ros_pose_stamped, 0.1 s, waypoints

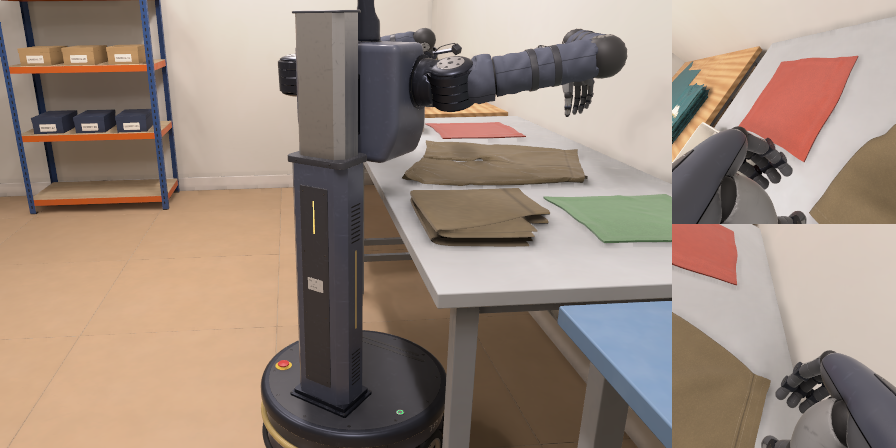R 616 -352 954, -1 0 -100, 100 8 -1, 38, tips 15 21 125, 21 73 126, 4 73 125, -12 73 122, -27 76 109. L 628 79 955, 0 0 -100, -100 -10 0, 37, tips 15 -21 124, 21 -73 125, 4 -73 125, -12 -74 122, -28 -76 109. Base. Camera -1230 -811 1230, 77 54 -33, 57 -82 -1
right_pose: {position: {x: 0.6155, y: -0.3520, z: 0.9539}, orientation: {x: -0.677, y: -0.736, z: 0.002, w: 0.003}}
right_gripper: {position: 0.0377}
right_thumb: {thumb_x: 0.0149, thumb_y: 0.0206, thumb_z: 0.1247}
right_index: {index_x: 0.0211, index_y: 0.0734, index_z: 0.1256}
right_middle: {middle_x: 0.0038, middle_y: 0.0731, middle_z: 0.1252}
right_ring: {ring_x: -0.0125, ring_y: 0.0735, ring_z: 0.1219}
right_little: {little_x: -0.0272, little_y: 0.0757, little_z: 0.1087}
left_pose: {position: {x: 0.6282, y: 0.0785, z: 0.9546}, orientation: {x: 0.740, y: -0.672, z: 0.000, w: 0.001}}
left_gripper: {position: 0.0370}
left_thumb: {thumb_x: 0.0151, thumb_y: -0.0210, thumb_z: 0.1241}
left_index: {index_x: 0.0211, index_y: -0.0726, index_z: 0.1252}
left_middle: {middle_x: 0.0039, middle_y: -0.0735, middle_z: 0.1250}
left_ring: {ring_x: -0.0123, ring_y: -0.0738, ring_z: 0.1219}
left_little: {little_x: -0.0277, little_y: -0.0755, little_z: 0.1093}
base: {forward: 0.0000, left: 0.0000, turn_left: 0.000}

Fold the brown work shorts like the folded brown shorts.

right_pose: {position: {x: 0.6458, y: -0.3430, z: 0.9139}, orientation: {x: -0.669, y: -0.743, z: 0.000, w: 0.001}}
right_thumb: {thumb_x: 0.0150, thumb_y: 0.0203, thumb_z: 0.1248}
right_middle: {middle_x: 0.0037, middle_y: 0.0728, middle_z: 0.1254}
right_ring: {ring_x: -0.0125, ring_y: 0.0734, ring_z: 0.1219}
right_little: {little_x: -0.0272, little_y: 0.0755, little_z: 0.1087}
left_pose: {position: {x: 0.6282, y: 0.0785, z: 0.9146}, orientation: {x: 0.736, y: -0.677, z: 0.001, w: 0.001}}
left_gripper: {position: 0.0373}
left_thumb: {thumb_x: 0.0152, thumb_y: -0.0206, thumb_z: 0.1242}
left_index: {index_x: 0.0211, index_y: -0.0728, index_z: 0.1252}
left_middle: {middle_x: 0.0038, middle_y: -0.0740, middle_z: 0.1251}
left_ring: {ring_x: -0.0124, ring_y: -0.0736, ring_z: 0.1219}
left_little: {little_x: -0.0277, little_y: -0.0752, little_z: 0.1093}
base: {forward: 0.0000, left: 0.0000, turn_left: 0.001}
